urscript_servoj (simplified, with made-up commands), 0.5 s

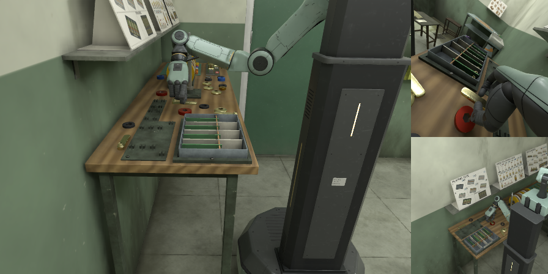R joints -77 33 74 41 -111 -85, 87 558 52, -3 -4 -100, -100 7 2, 7, tips 23 36 130, 24 71 131, 8 54 76, -14 52 67. Torso joints 672. Base. Camera -985 474 407, 90 -1 -43, 0 -100 2
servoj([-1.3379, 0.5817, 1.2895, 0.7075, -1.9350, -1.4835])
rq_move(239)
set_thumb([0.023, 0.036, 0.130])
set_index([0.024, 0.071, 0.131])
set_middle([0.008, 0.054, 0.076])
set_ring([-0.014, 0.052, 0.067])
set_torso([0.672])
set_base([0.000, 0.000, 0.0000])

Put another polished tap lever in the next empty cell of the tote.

servoj([-1.5381, 0.3674, 1.6517, 0.7809, -1.7420, -1.0607])
rq_move(255)
set_thumb([0.024, 0.049, 0.123])
set_index([0.026, 0.059, 0.125])
set_base([0.000, 0.000, -0.0004])
